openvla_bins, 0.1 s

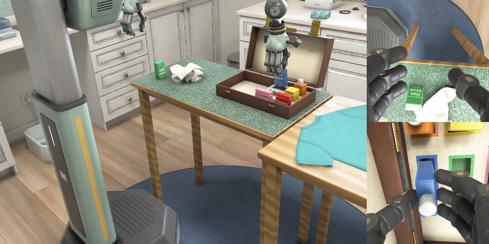R 366 -201 1423, 20 84 51, -70 48 -52, 18, tips 0 -19 145, 23 16 147, 0 16 147, -23 16 147. L -224 -434 1777, 7 87 48, 71 -38 59, 47, tips 0 33 145, 23 -31 147, 0 -32 147, -23 -31 147. Base. Camera 1462, -8 -87 -49

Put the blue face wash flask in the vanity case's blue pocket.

128 130 129 128 128 129 6 128 128 128 128 128 128 128 128 128 128 128 128 128 128 128 128 128 128 96 128 128 128 128 128 128 128 128 128 128 128 128 128 128 128
